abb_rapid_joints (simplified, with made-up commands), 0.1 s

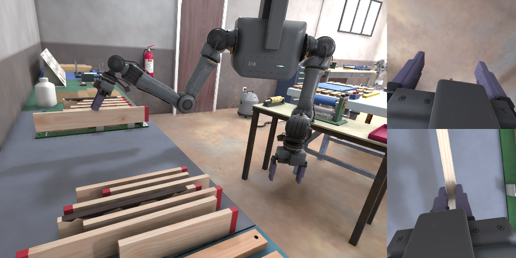R joints 12 20 60 101 7 -96 -12, 308 -754 195, 25 -40 -88, -85 -53 0, 17. L joints 11 -6 -23 91 -3 -104 27, 460 54 26, 0 0 -100, 0 -100 0, 94. Torso joints 541. Base. Camera 1244 -280 489, -93 -4 -35, -7 99 7
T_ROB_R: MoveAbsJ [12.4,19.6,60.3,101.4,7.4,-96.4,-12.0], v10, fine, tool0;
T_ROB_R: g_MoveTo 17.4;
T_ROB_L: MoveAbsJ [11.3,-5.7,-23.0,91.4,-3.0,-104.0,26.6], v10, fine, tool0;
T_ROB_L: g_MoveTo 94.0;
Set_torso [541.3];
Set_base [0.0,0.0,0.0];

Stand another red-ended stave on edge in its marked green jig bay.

T_ROB_R: MoveAbsJ [13.5,20.4,68.2,100.1,5.3,-96.4,-18.0], v400, fine, tool0;
T_ROB_R: g_MoveTo 0.3;
T_ROB_L: MoveAbsJ [11.3,-5.7,-23.1,91.4,-3.0,-104.0,26.7], v10, fine, tool0;
Set_base [-0.1,-0.1,0.0];
